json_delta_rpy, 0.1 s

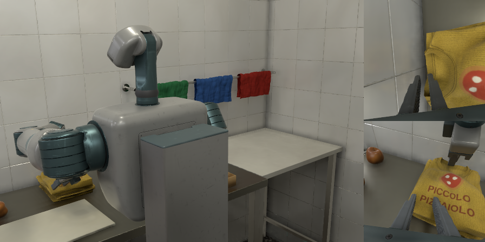R 718 57 78, 79 15 -59, 19 -98 0, 40. L 919 8 90, 53 -8 -84, -85 -7 -53, 18. Base. Camera -773 527 710, 77 -60 -24, -62 -78 -2

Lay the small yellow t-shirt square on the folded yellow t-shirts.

{"right": {"position": {"x": -0.2, "y": -0.2, "z": 0.4}}}
